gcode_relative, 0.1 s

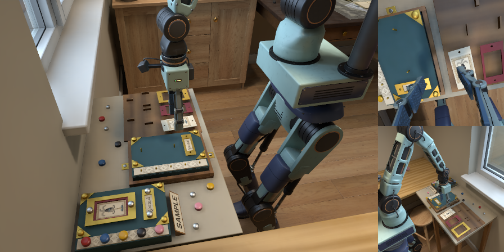R 407 51 90, 0 0 -100, 3 -100 0, 69. Base. Camera 509 729 632, -16 -75 -65, -98 21 0

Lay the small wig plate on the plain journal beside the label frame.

G91 G1 X-4.7 Y-14.5 Z-6.9 A-0.1 B0.0 C0.5 S69.4
